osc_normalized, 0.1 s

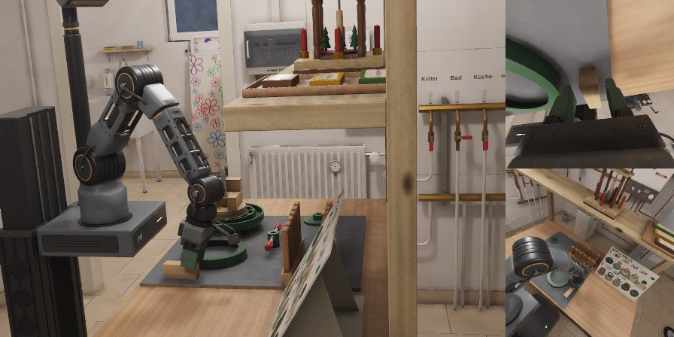R 381 -201 62, -27 1 -96, -6 -100 0, 50. Base. Camera 875 -1728 657, -20 95 -22, 98 19 -6

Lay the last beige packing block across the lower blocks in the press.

[0.001, -0.001, -0.037, 0.000, 0.000, 0.000, -0.07, 0.000, 0.000, 0.000]
